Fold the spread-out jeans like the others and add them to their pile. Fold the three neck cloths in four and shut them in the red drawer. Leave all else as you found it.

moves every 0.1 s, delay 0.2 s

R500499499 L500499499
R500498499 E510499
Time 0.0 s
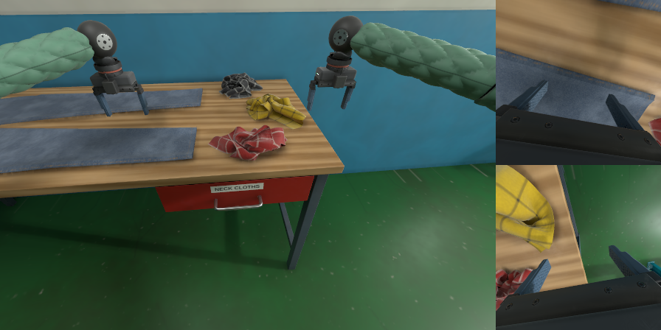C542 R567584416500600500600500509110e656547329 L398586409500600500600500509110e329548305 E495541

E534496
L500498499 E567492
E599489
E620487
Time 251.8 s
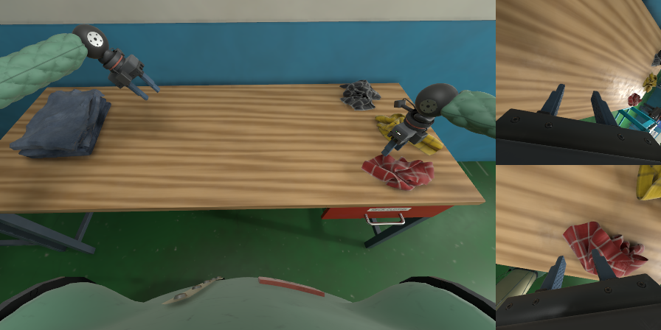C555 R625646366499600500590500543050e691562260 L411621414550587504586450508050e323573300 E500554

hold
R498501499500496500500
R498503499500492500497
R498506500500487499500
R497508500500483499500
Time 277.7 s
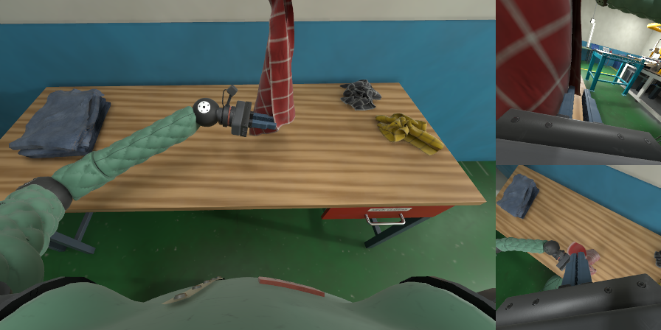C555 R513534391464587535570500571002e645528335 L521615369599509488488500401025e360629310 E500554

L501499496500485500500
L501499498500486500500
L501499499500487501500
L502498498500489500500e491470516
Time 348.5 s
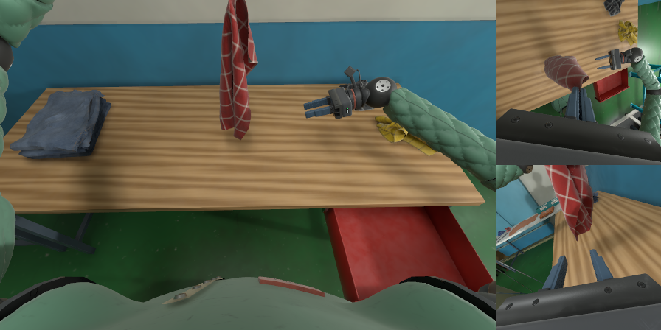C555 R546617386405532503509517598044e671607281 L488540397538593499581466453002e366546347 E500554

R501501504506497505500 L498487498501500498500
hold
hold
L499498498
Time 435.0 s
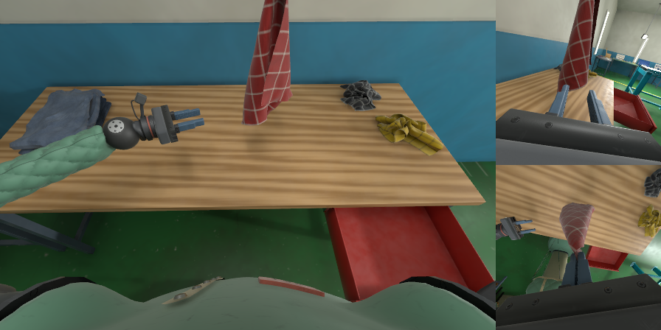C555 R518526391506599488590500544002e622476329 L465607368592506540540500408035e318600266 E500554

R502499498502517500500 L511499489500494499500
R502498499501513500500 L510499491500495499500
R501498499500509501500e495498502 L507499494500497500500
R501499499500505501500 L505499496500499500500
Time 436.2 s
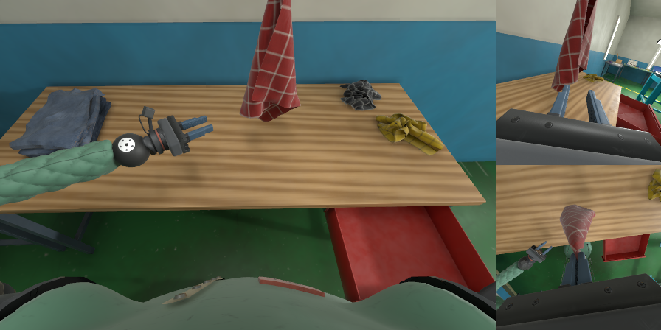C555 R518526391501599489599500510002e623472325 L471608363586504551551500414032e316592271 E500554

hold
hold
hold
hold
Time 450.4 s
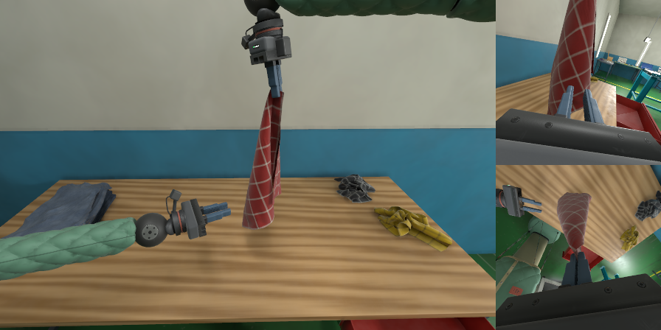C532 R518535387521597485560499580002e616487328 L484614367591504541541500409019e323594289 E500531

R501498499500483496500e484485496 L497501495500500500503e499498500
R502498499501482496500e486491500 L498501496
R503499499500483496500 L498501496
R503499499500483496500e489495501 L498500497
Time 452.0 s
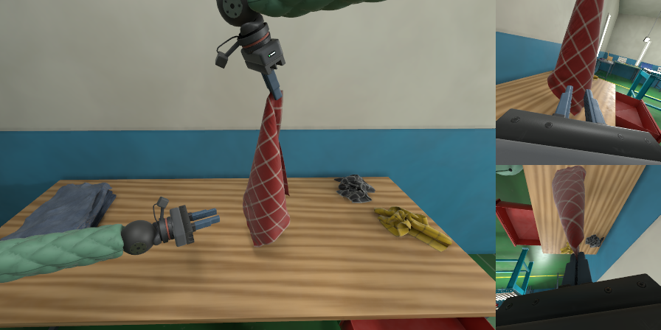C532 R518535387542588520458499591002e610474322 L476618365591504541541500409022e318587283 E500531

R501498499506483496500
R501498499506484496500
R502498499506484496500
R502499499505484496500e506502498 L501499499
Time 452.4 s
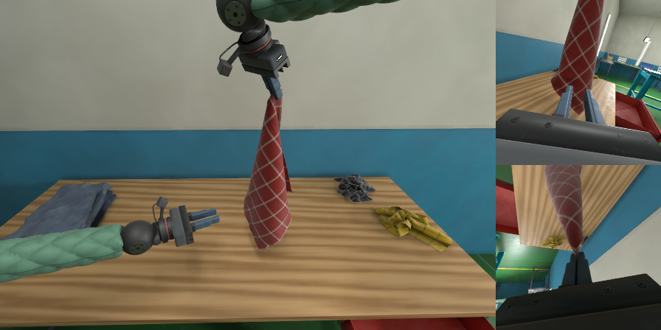C532 R518535387541583538437496577002e613474320 L476617365591504541541500409022e318587283 E500531

R501499499505484496500
R501498498506484496500
R501499498506483496500 L502498498
R501499498506483496500
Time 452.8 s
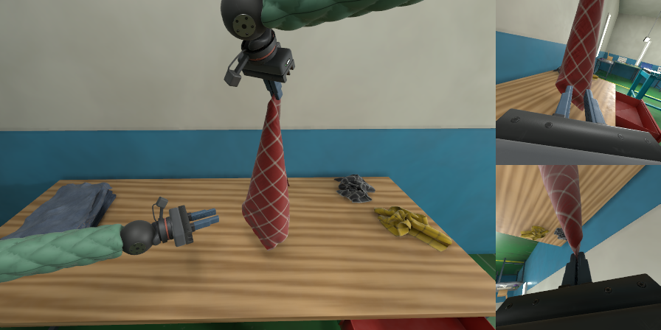C532 R518535387535577553420495559002e617473317 L476618365591504541541500409022e318586283 E500531

R502499498506483496500e511506497
R501499498506484496500
R501498498505485496500
R501499498504487496500
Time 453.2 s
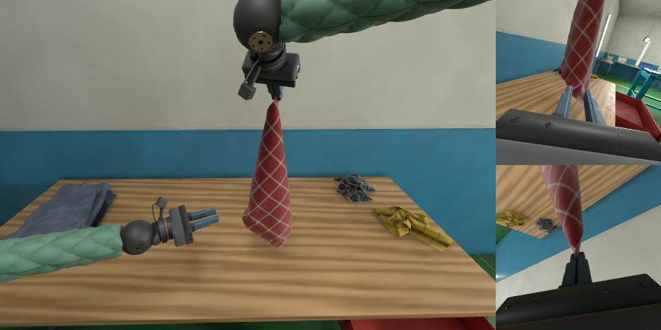C532 R518535387524569568407497537002e624475314 L476617365591504541541500409022e318586283 E500531

R501499498503491498500
R501499498502495499500
hold
hold
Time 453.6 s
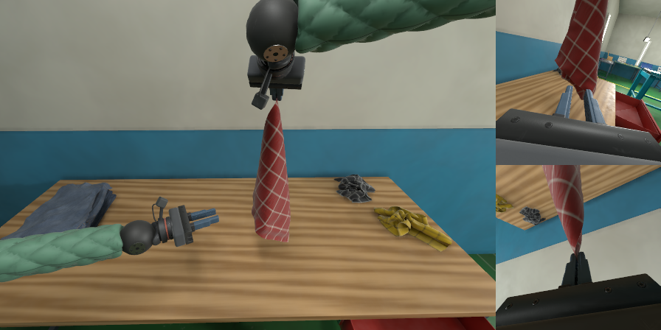C532 R518535387516565575402500521002e629477312 L476617365591504541541500409022e318586284 E500531

hold
hold
hold
hold
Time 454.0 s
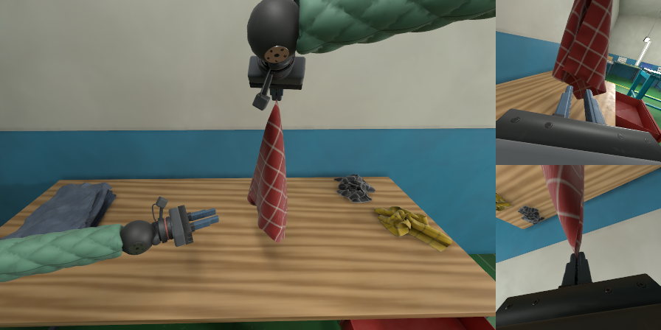C532 R518535387515564575402500520002e630478312 L476617365591504541541500409022e318586283 E500531

hold
hold
hold
hold
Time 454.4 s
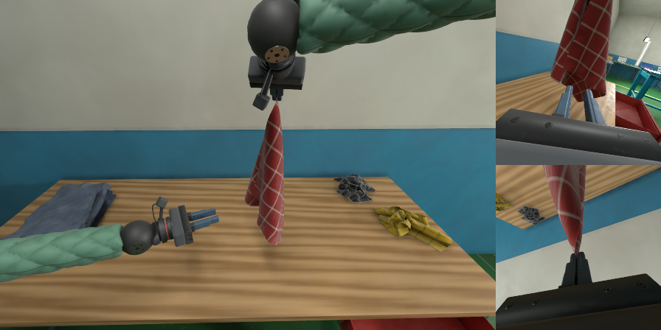C532 R518535387515564575402500520002e630478312 L476617365591504541541500409022e318586283 E500531

hold
hold
hold
hold
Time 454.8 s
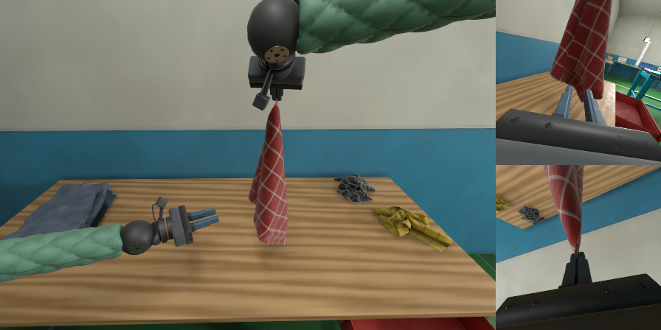C532 R518535387515564575402500520002e630478312 L476617365591504541541500409022e318586283 E500531

hold
hold
hold
hold
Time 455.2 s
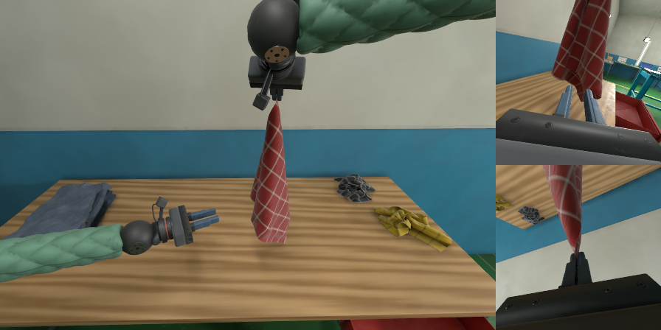C532 R518535387515564575402500520002e630478312 L476617365591504541541500409022e318586283 E500531

hold
hold
hold
hold
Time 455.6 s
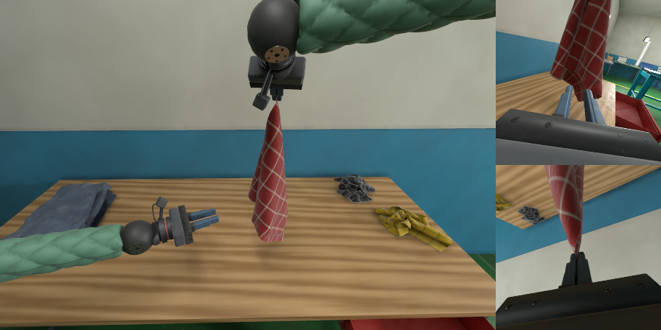C532 R518535387515564575402500520002e630478312 L476617365591504541541500409022e318586283 E500531

hold
hold
hold
hold
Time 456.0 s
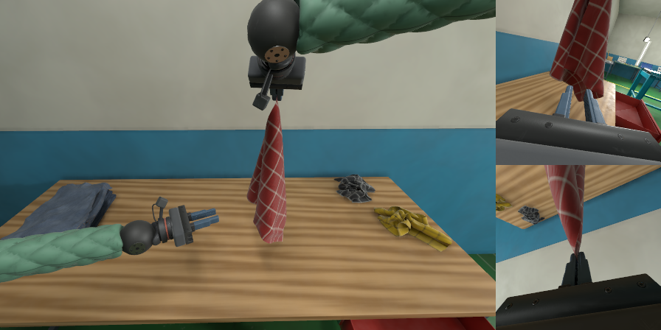C532 R518535387515564575402500520002e630478312 L476617365591504541541500409022e318586283 E500531

hold
hold
hold
hold
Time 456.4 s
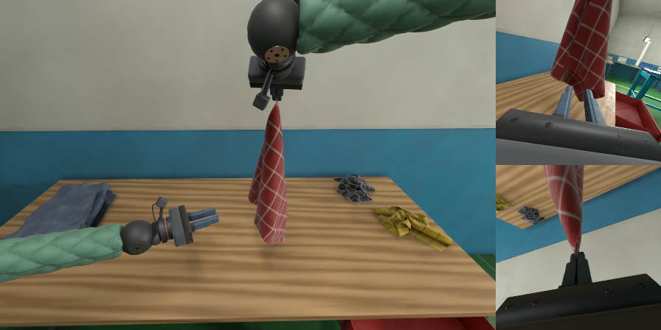C532 R518535387515564575402500520002e630478312 L476617365591504541541500409022e318586283 E500531

hold
hold
hold
hold
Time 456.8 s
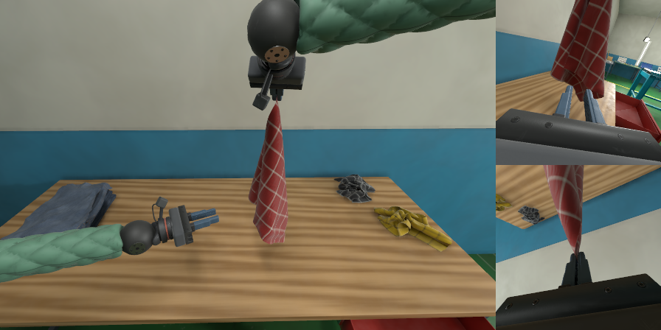C532 R518535387515564575402500520002e630478312 L476617365591504541541500409022e318586283 E500531

hold
hold
hold
hold
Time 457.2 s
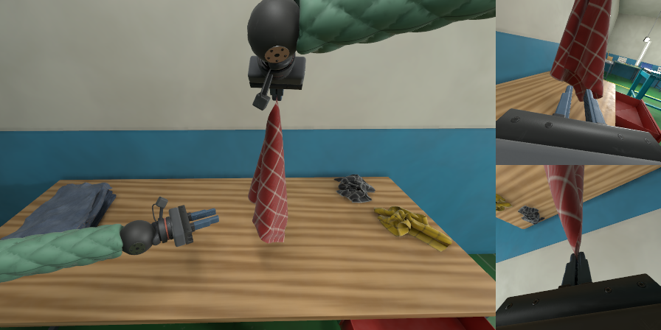C532 R518535387515564575402500520002e630478312 L476617365591504541541500409022e318586283 E500531

hold
hold
hold
hold
hold
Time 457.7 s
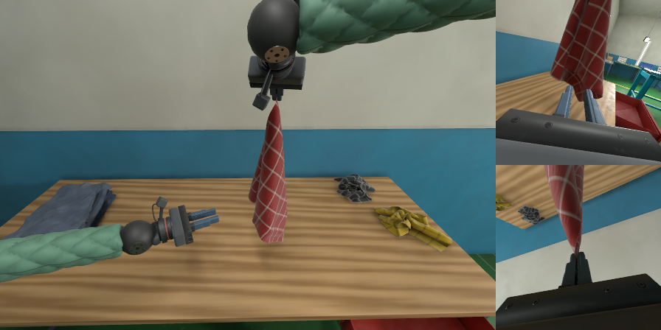C532 R518535387515564575402500520002e630478312 L476617365591504541541500409022e318586283 E500531

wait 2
R501498499501497500500
R501498499501493501500
R502499499502490501500
R502499500502487501500
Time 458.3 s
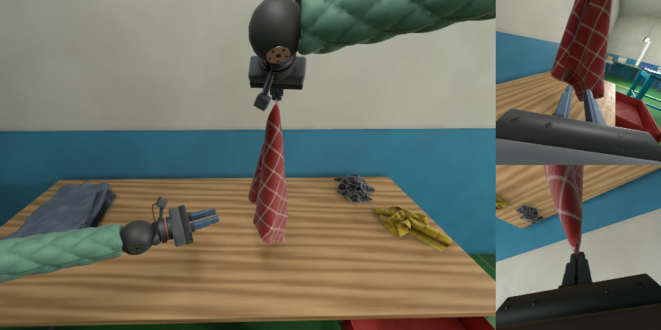C532 R518534387513564576401500517002e631478311 L476617365591504541541500409022e318586283 E500531

R502499500503486501500e519516497
R501499500503486502500
R500498499503486502500
R500498499502486501500
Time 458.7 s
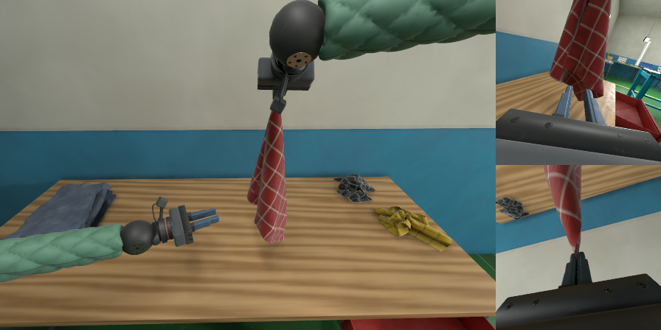C532 R518535388498561579400498498002e638483309 L476617365591504541541500409022e318586284 E500531

R501499499502486501500
R502499500503486501500
R501499499503485501500
R501498498503486502500e516516495
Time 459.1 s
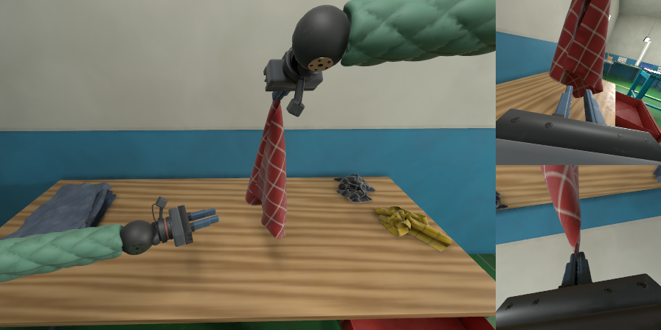C532 R518535388482559579402497480002e647490306 L475617365591504541541500409022e318586284 E500531

R501498498502486502500
R501498498502486501500
R501499499503486501500
R501499499503486501500
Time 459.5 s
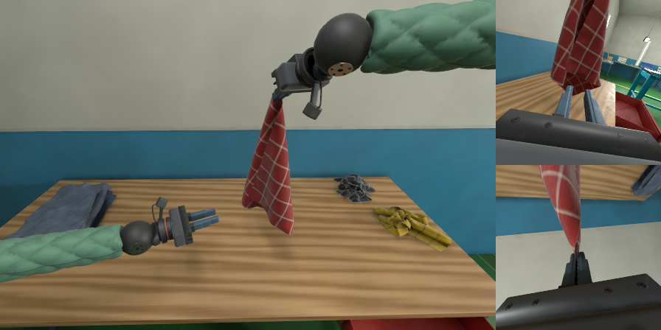C532 R518535388463555575410497457002e655498302 L475618365591504541541500409022e317586284 E500531

R501499498502486501500
R502498498502486502500
R501498497503486502500
R501499497503485501500
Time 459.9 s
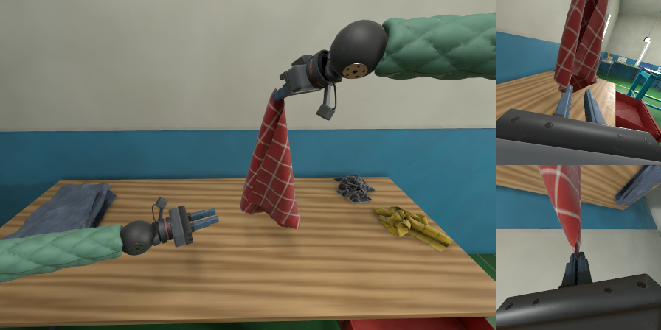C532 R518535388447552567421498439002e661504299 L475618365591504541541500409022e317586284 E500531

R501499497502485501500
R502499498502487501500e505511500
R501499498502489501500
R501499498502492501500
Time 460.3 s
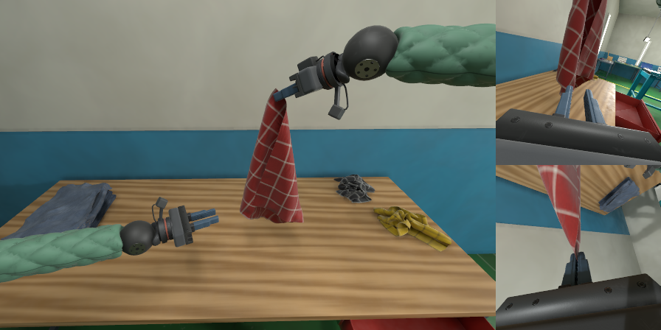C532 R518535387433548556436499424002e666510297 L475618365591504541541500409022e317586284 E500531

R500499498501496501500
hold
R500498497
hold
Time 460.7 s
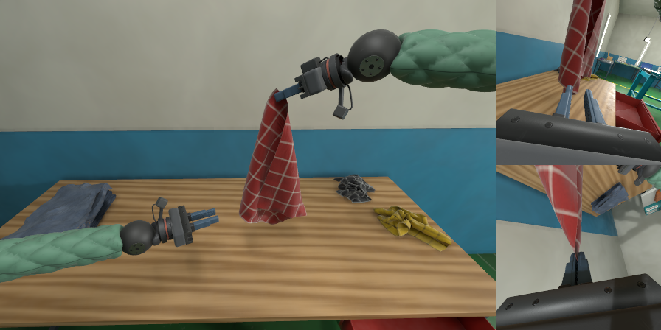C532 R518535387427546550443500418002e668514297 L475618365591504541541500409022e317586283 E500531

hold
hold
R500499499
hold
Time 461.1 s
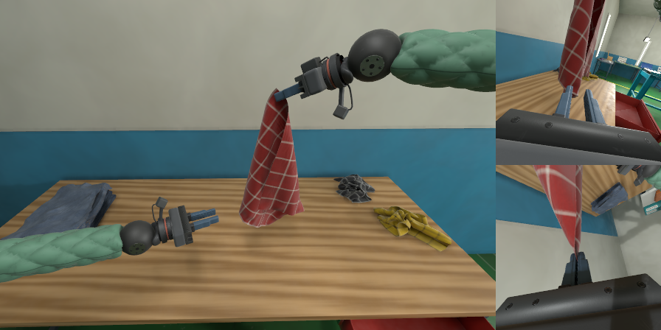C532 R518535387427546550443500418002e668514297 L475618365591504541541500409022e317586284 E500531

hold
L501499498
R500498498
hold
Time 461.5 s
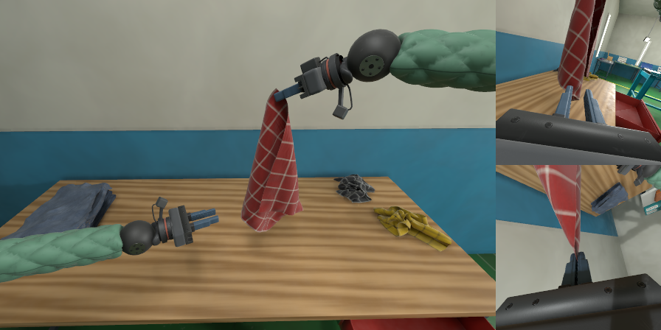C532 R518535387427547550443500418002e668514297 L475618365591504541541500409022e317586283 E500531

hold
hold
hold
hold
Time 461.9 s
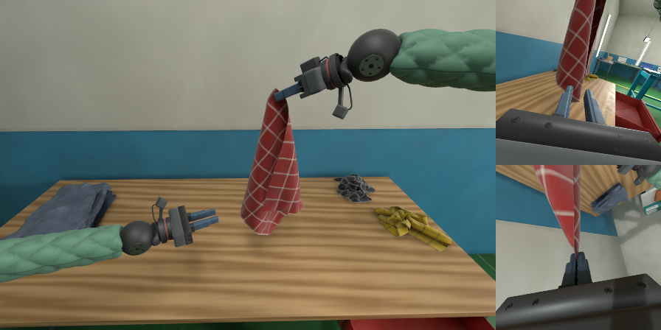C532 R518535387427547550443500418002e668514297 L475618365591504541541500409022e317586283 E500531

hold
hold
hold
hold
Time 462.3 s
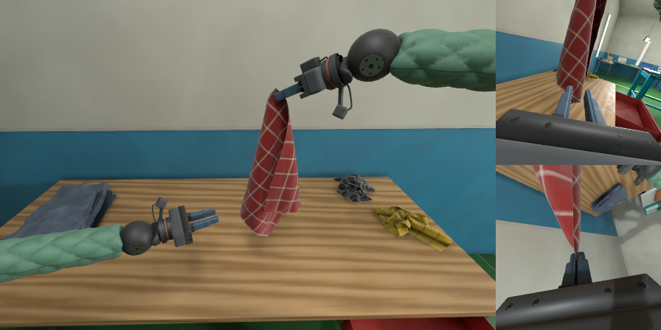C532 R518535387427547550443500418002e668514297 L475618365591504541541500409022e317586283 E500531

hold
hold
hold
hold
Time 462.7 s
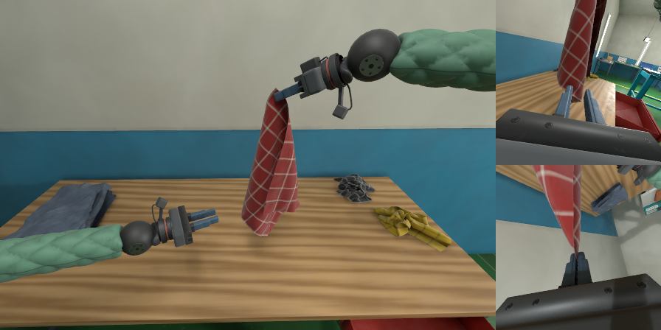C532 R518535387427547550443500418002e668514297 L475618365591504541541500409022e317586283 E500531

hold
hold
hold
hold
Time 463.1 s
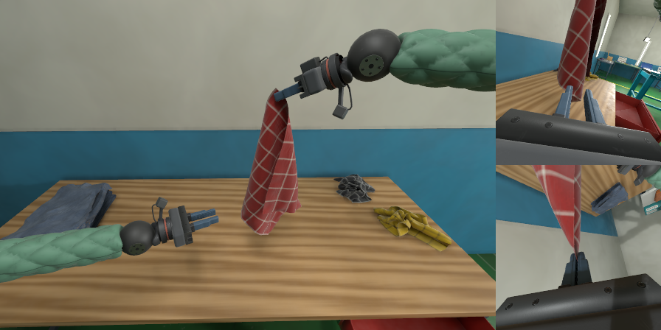C532 R518535387427547550443500418002e668514297 L475618365591504541541500409022e317586283 E500531

hold
hold
hold
hold
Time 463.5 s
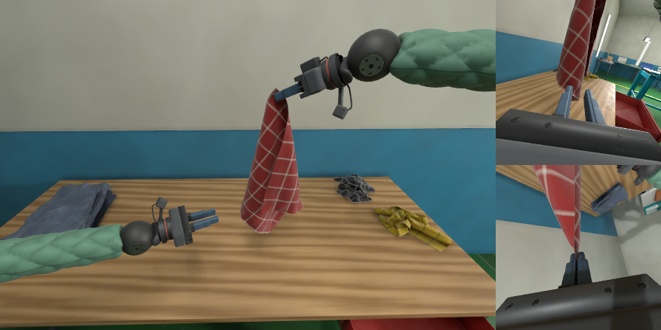C532 R518535387427547550443500418002e668514297 L475618365591504541541500409022e317586283 E500531

hold
hold
hold
hold
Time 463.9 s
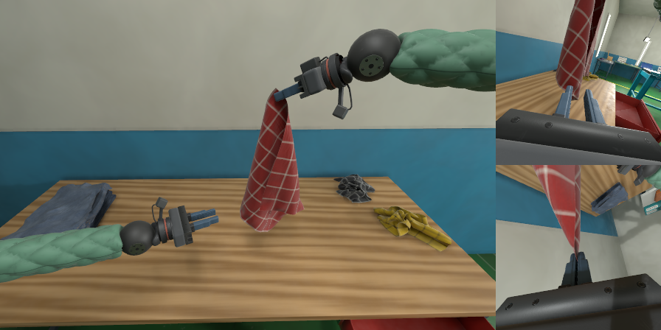C532 R518535387427547550443500418002e668514297 L475618365591504541541500409022e317586283 E500531

hold
L504488499
L507475501
L510463502500501500500
L513455502
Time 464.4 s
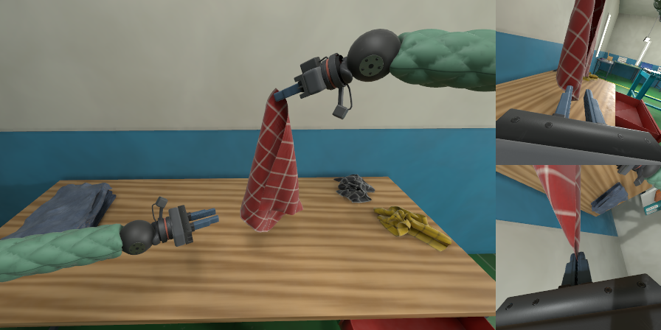C532 R518535387427547550443500418002e668514297 L476616365591504541541500409022e317586283 E500531

L516454502501501500500
L516457503500502500497
L516461503e513511519
L518465503500501500500e515520519
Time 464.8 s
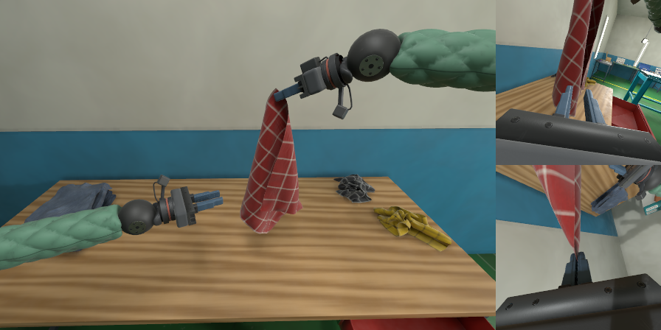C532 R518535387427547550443500418002e667514297 L480599367592504540540500408022e319589285 E500531

L518470503e516514522
L519468504501501499500e516507525
L519472504501502500500e517504526
L519474504500502500497e518502527
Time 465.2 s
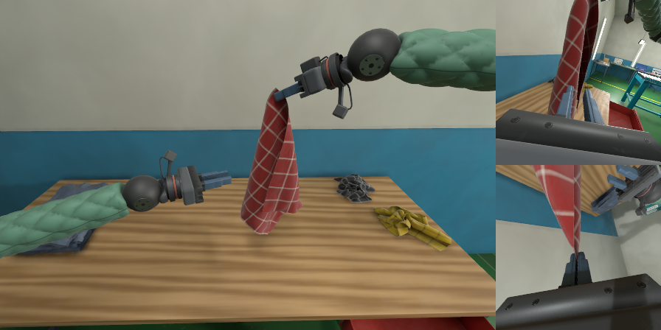C532 R518535387427547550443500418002e667514297 L487583369592504538538500407019e324594293 E500531

L521474505e519502528
L521476505500501500500e520502528
L522480505500501500500e520502527
L522483505500501500500e520502526
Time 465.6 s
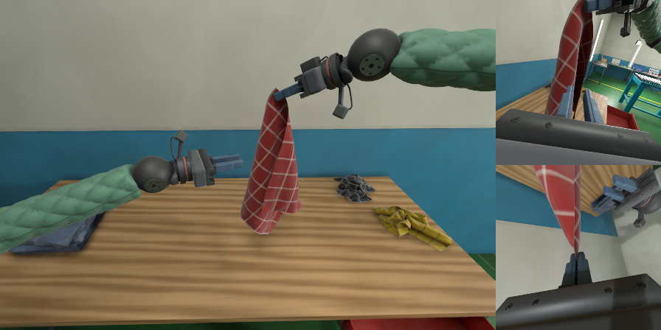C532 R518535387427547550443500418002e667514297 L495572372593504535535500407017e331596303 E500531

L518487504500501500500e517501521
L513491502
L506495500
hold
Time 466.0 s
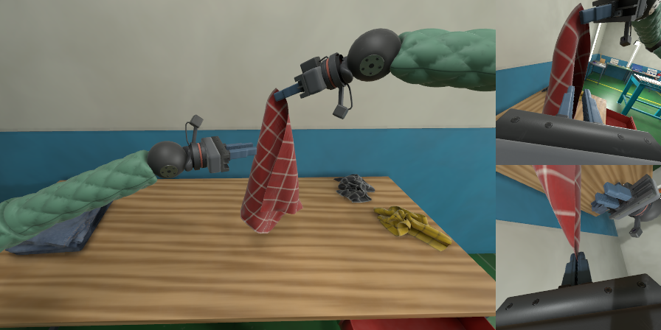C532 R518535387427547550443500418002e667514296 L504565374594504534534500406016e339597313 E500531

hold
hold
R499499499
hold
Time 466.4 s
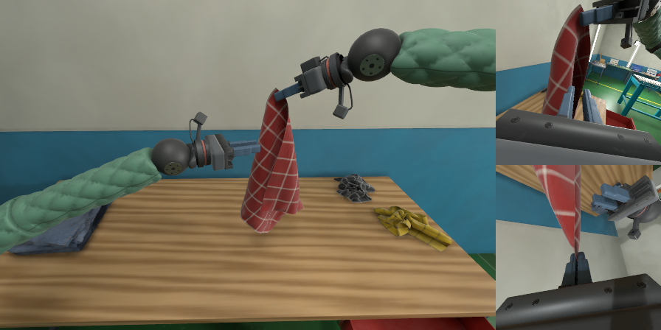C532 R518535387427546550443500418002e667514296 L506564375594504534534500406016e341598315 E500531

hold
L499499498
hold
L499499498
hold
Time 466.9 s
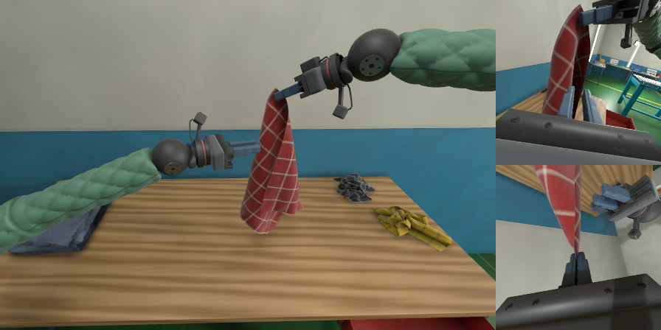C532 R518535387427546550443500418002e667514296 L505564375594504534534500406016e341598314 E500531

hold
L503503496501501500500
L506507494
L510510494500501499500
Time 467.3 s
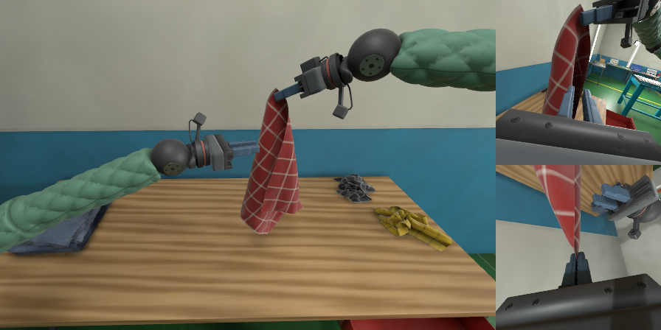C532 R518535387427546550443500418002e667514296 L505564375594504534534500406016e341598314 E500531

L514511495
L519509499500501500500
L522507503
L523507505
